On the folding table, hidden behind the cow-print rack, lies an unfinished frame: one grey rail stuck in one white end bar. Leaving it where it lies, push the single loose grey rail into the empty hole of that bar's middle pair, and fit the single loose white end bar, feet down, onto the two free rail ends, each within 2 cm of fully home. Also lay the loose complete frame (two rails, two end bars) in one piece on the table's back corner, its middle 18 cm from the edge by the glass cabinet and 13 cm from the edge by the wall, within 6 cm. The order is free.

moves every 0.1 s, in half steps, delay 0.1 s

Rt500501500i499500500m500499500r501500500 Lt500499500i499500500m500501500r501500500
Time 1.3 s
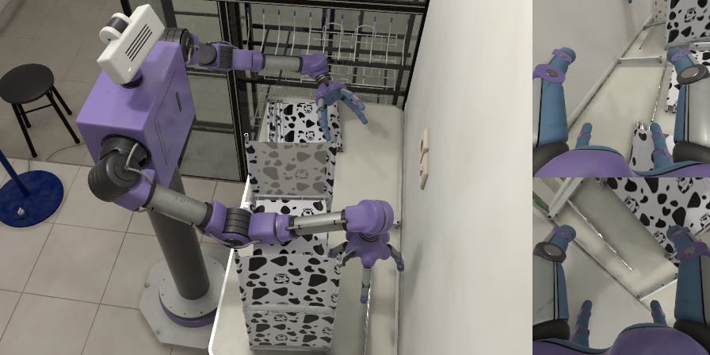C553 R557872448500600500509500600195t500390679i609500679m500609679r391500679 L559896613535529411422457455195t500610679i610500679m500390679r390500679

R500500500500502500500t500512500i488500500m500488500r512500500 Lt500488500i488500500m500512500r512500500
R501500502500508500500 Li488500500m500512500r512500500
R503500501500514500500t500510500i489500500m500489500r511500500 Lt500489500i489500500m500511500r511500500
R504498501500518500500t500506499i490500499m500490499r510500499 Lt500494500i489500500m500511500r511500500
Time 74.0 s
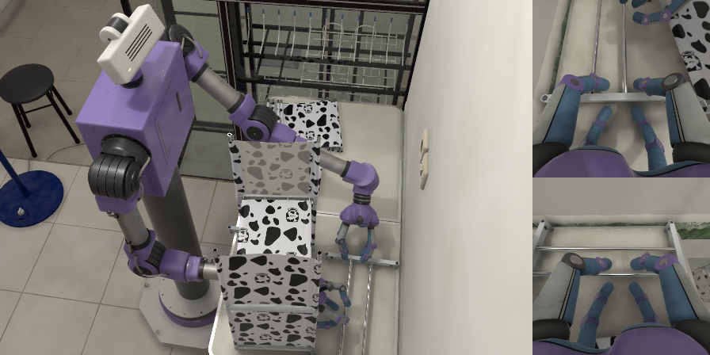C553 R540917430576564486443554438055t500462679i538500679m500537679r463500679 L559923486486571431421450465075t500549679i547500679m500454679r453500679

R446460521497494478500 L505424534501506496500t500526500m500471500
R434470523500496481500 L500414530501510489500
R428482523502498487500 L488436534502518482500
R425488522501498491500 L478466541507524477500
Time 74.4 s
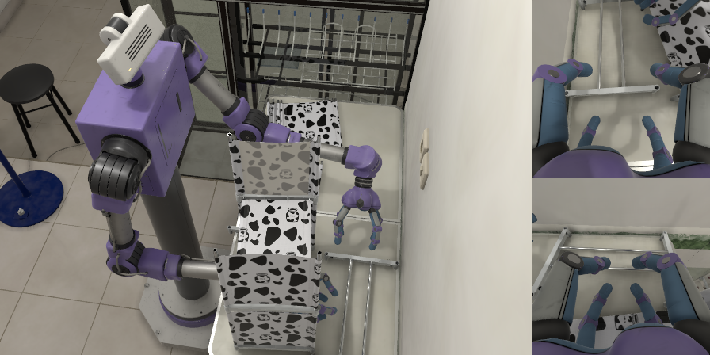C553 R528908434585552487453560435059t500460679i540500679m500539679r461500679 L559908494487572432416455468140t500580679i579500679m500420679r421500679

R425494522501496496500 L473488543508526474500
R425500522 L470496542507526472500
R425504522500496500500 L469500545508528474500
R425502522 L469500545510528473500
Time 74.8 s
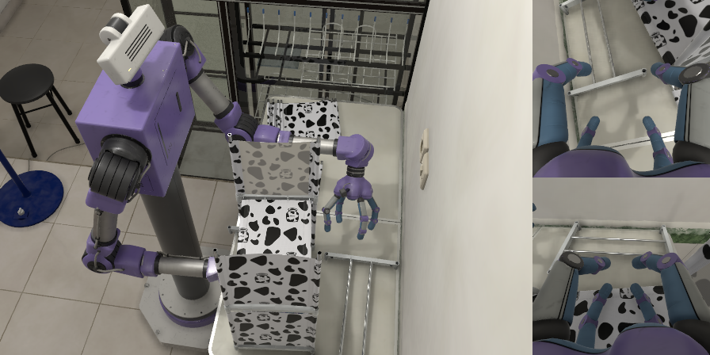C553 R513907439586550489456561434059t500460679i540500679m500539679r461500679 L554905503491578438405475483141t500580679i580500679m500419679r420500679

R425502522501498502500 L469502545510528475500
R426502524501498504500 L466504548510528475500
R427502521502496506500 L463506551512528475500
R425502522502496506500 L459508552513526476500
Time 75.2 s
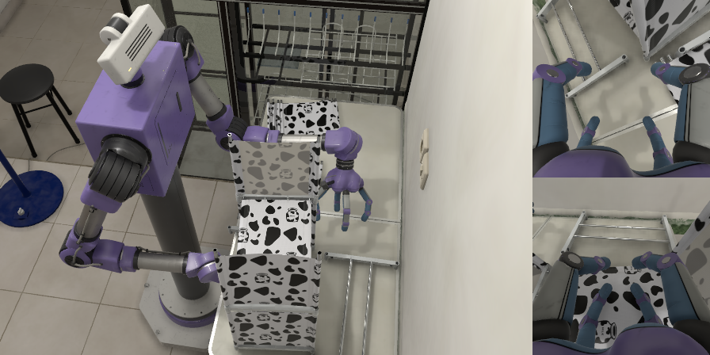C553 R497908444585551491456561434059t500460679i540500679m500539679r461500679 L547906514495584446400495501141t500580679i580500679m500419679r420500679

R425502522500496506500 L456508556514526478500
R428502523500496506500 L454508558516528478500
R427502521500496506500 L451506559516528480500
R425502522499496509500 L449504560517528481500
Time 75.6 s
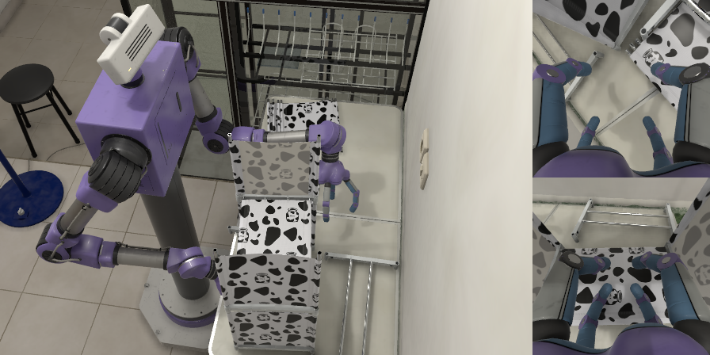C553 R481908448583555494456559433059t500460679i540500679m500539679r460500679 L537907526500589455403511521141t500580679i580500679m500419679r420500679

R425506522499496511500 L446504565519528481500
R430514518500496513500 L444502566521528482500
R436532511500498513500 L439498568522528484500
R447546506500498513500 L436498571523528486500
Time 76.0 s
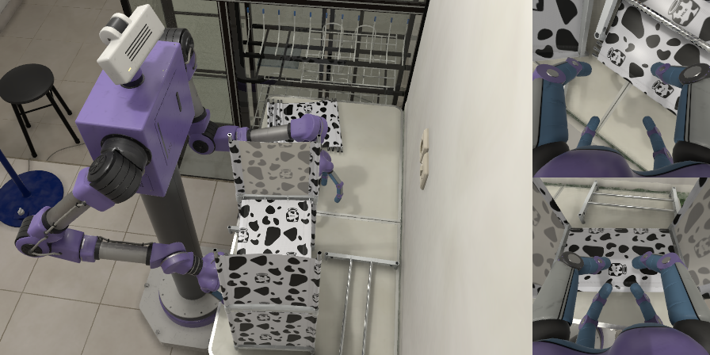C553 R465910453579562496453555431059t500460679i540500679m500539679r460500679 L526908540506594467412520542141t500580679i580500679m500419679r420500679

R465546502501500510500 L431500575523528488500
R483538495 L428502574524528490500
R496522495501502504500 L422506574523528494500
R499508498 L419510572525528498500
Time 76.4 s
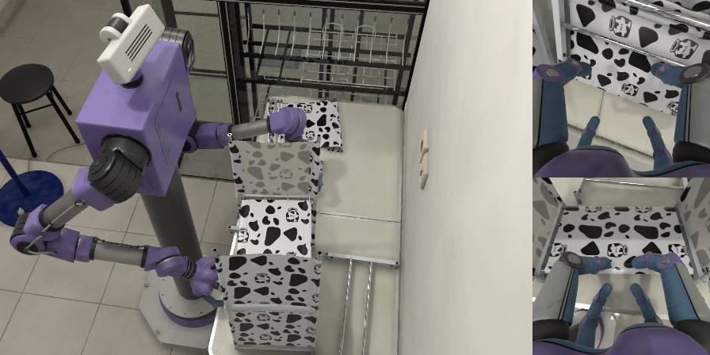C553 R458919453575566496450553431059t500460679i540500679m500539679r460500679 L511907556510598481424520562141t500580679i580500679m500419679r420500679

L417514571524528502500
R500500500500500500500 L419514566523526505500
L431516551518522504500
L449516535512516504500
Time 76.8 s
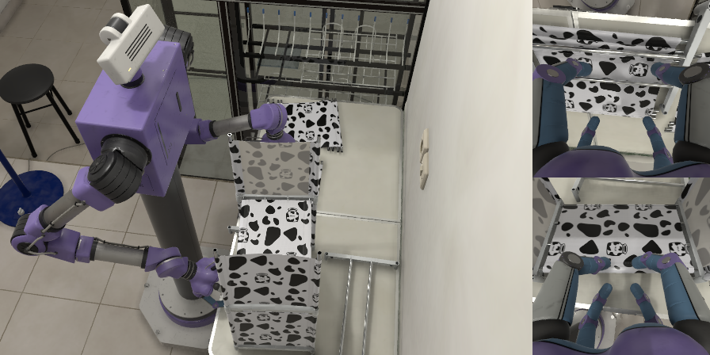C553 R459920452574567496449553432059t500460679i540500679m500539679r460500679 L494910571507600495438508578141t500580679i580500679m500419679r420500679

L472510518506508504500
L491504505
hold
hold
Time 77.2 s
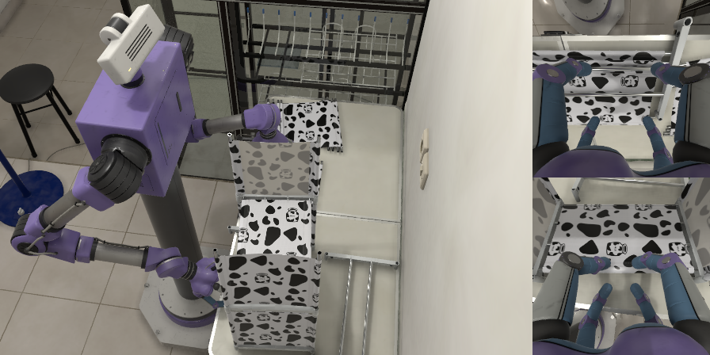C553 R459920452574567496449553432059t500460679i540500679m500539679r460500679 L489912575505600499443504582141t500580679i580500679m500419679r420500679

R509504501 L500512500
R517510500 L499526498
R523510498 L497542497502500499500
R523506498 L494550496
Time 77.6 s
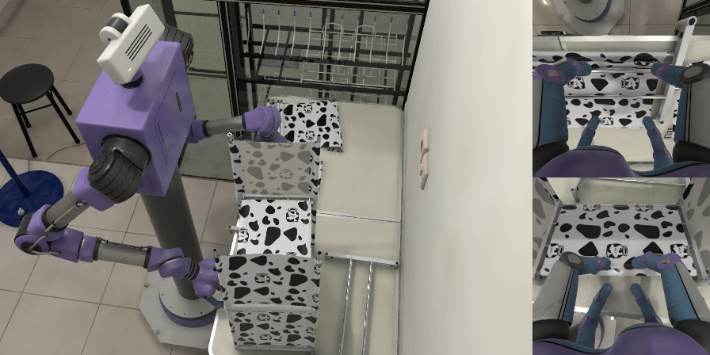C553 R461921452574567496449553432059t500460679i540500679m500539679r460500679 L489915574505600499443504582141t500580679i580500679m500419679r420500679

R525502500 L495546498
R525500500 L497538499
R527500497 L499530496
R527498499 L499524496
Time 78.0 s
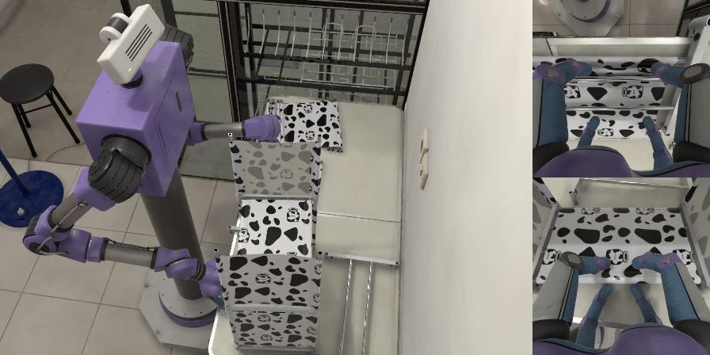C553 R466922452574567496449553432060t500460679i540500679m499540679r460501679 L488924574505600500443503582141t500580679i580500679m500419679r420500679

R527498499 L499518498
R525498498r501499499 L499512498
R518500498 L500506500
R513500500r501498499
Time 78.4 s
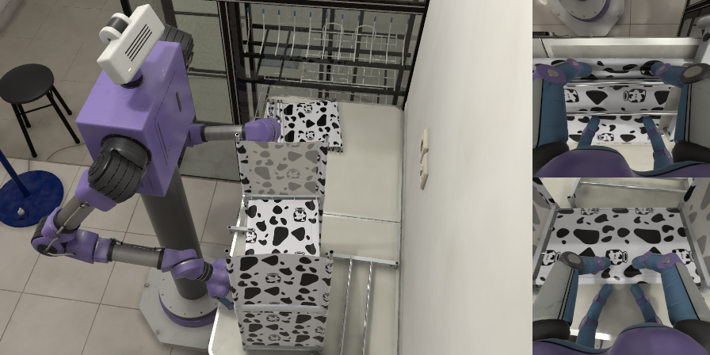C553 R471921452574567496449553432060t500460679i540500679m499540679r459501679 L488927573505600500443503582142t500581679i580499679m500419679r420500679

R509498501m502499500
Rr502498499 Li502501500
hold
Rm501498499r502498499
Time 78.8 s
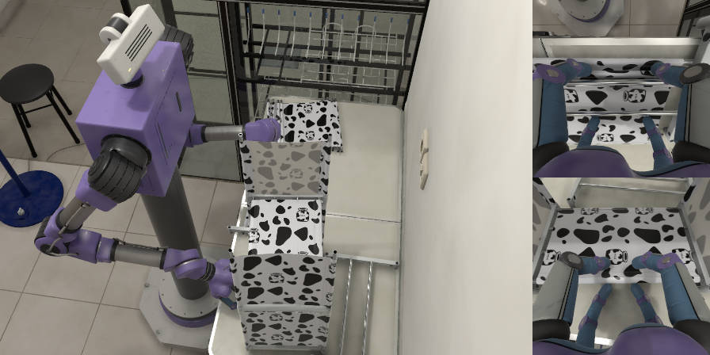C553 R473921452574567496449553432060t500460679i540500679m500540679r460500679 L488927573505600500442503582142t500581679i580499679m500419679r420500679

hold
Rr502498500
R500500500 Li503501500
R498500501 Lt500495500i496501500m500505500r505500500
R492498501499500498500 Lt500488500i488501500m500512500r512500500
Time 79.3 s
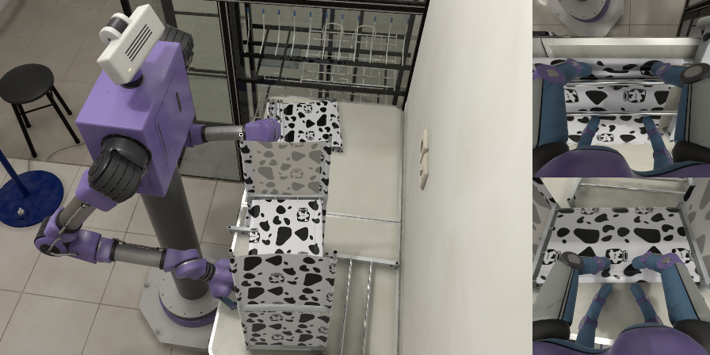C553 R473921452574567496449553432059t500460679i540500679m501539679r460499679 L488927573505600500442503582142t500581679i580499679m500419679r420500679

R481492500501500496500m499500500 L500504500m500512500r513500500
R468484500499500492500r500501500 L499504498t500489500i488500500m500512500r512500500
R462474500500500487500 Lt500489500i501499500m500512500r512500500
R461464503499500485500m500501500 Lt500501500i500499500m500501500r501500500
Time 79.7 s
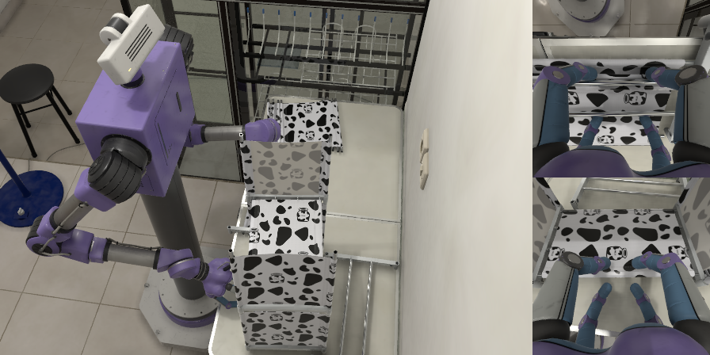C553 R468919452577563496452555432059t500460679i540500679m500539678r461499679 L488928573505600500443503582118t500569679i568501679m500431679r432500679

R465458502499500484500r499501500 L500502500t500498500i495500500m501504500r504500500
R473462501499500484500 L500502500t500495499i485500499m501507499r508503499
R481470500499500485500 Lt500490499i483500498m501511498r513503498
R490484501
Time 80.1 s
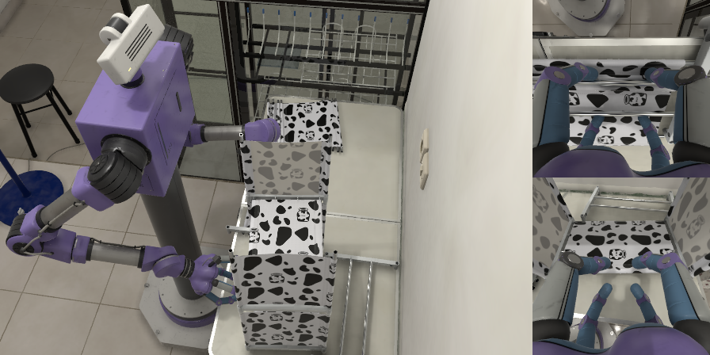C553 R461910452584554496458559431060t500460679i540500679m500540678r460500679 L488928573505600500443503582114t500568679i567502679m499434679r434499679

Li489497498m502511498
Lr512504498
Lm503510499
hold
